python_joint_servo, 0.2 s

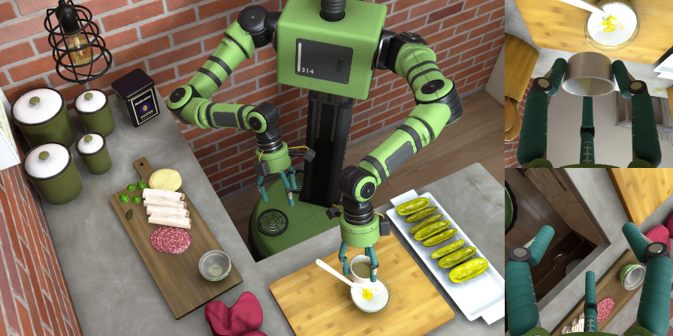R joints 67 28 -62 115 -119 88 -57, 485 -7 1056, 35 34 -87, 63 60 49, 86. L joints 114 22 -123 65 -83 72 -62, 660 230 1112, 33 24 -91, -94 21 -28, 61. Torso joints 793. Camera 1261 206 2239, -57 -22 -80, -31 95 -3
right.servo_j([1.163, 0.495, -1.083, 2.015, -2.075, 1.542, -1.003])
right.gripper.move(0.086)
left.servo_j([1.996, 0.391, -2.155, 1.131, -1.443, 1.259, -1.073])
left.gripper.move(0.061)
torso.move(0.793)

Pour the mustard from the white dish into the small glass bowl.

left.servo_j([1.989, 0.323, -2.184, 1.081, -1.464, 1.319, -1.087])
left.gripper.move(0.052)
